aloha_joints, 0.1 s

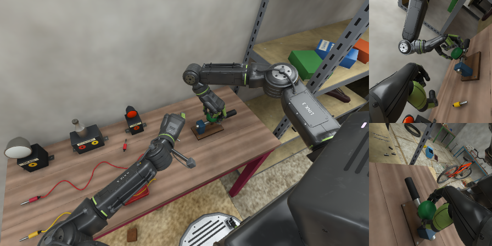R joints 100 16 -113 62 114 -113 -170, 496 -181 103, 0 0 -100, -84 -54 0, 48, tips 16 14 124, 24 78 126, 6 77 125, -10 43 56, -22 42 51. L joints 67 43 -78 121 19 -40 40, 501 4 141, 56 -26 -79, -42 73 -54, 16, tips 17 -26 106, 17 -68 108, 6 -44 74, -10 -40 66, -22 -39 59. Torso joints 358. Base. Camera 108 217 737, 51 -33 -79, -51 -86 2
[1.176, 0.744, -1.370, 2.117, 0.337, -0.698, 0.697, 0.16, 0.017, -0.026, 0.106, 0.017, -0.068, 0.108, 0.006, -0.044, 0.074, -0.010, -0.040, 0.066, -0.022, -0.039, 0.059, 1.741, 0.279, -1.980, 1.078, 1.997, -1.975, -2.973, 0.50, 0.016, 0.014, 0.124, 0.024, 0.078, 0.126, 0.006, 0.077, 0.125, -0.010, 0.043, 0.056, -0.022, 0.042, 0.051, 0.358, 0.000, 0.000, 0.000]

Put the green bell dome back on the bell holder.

[1.176, 0.744, -1.370, 2.116, 0.337, -0.697, 0.697, 0.17, 0.017, -0.026, 0.106, 0.017, -0.068, 0.108, 0.006, -0.044, 0.075, -0.010, -0.040, 0.066, -0.021, -0.039, 0.059, 1.705, 0.297, -1.945, 0.970, 2.118, -1.972, -2.732, 0.34, 0.017, 0.036, 0.120, 0.023, 0.067, 0.124, 0.006, 0.067, 0.123, -0.010, 0.042, 0.056, -0.022, 0.042, 0.051, 0.358, 0.000, 0.000, 0.000]
